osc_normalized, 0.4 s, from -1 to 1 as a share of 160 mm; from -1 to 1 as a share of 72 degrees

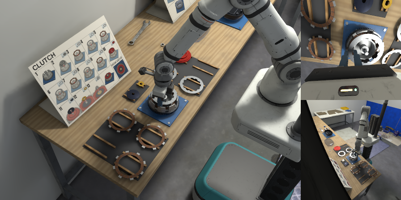R 462 283 84, 0 0 -100, 26 -97 0, 16. Base. Camera 43 1013 1118, 34 -53 -77, -83 -56 2

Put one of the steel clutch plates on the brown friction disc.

[-0.002, -0.003, -0.047, 0.000, 0.000, 0.009, 0.45, 0.000, 0.000, 0.000]
